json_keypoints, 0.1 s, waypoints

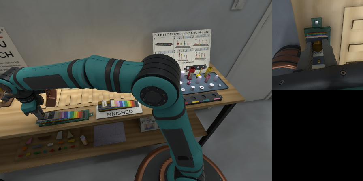R 445 668 841, 0 0 -100, 100 8 0, 20. Camera -89 344 1448, 67 -21 -71, -27 -96 2
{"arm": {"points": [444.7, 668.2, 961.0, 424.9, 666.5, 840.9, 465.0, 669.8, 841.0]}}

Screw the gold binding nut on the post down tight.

{"arm": {"points": [445.1, 668.6, 961.2, 421.4, 674.6, 841.1, 469.1, 662.1, 841.2]}}
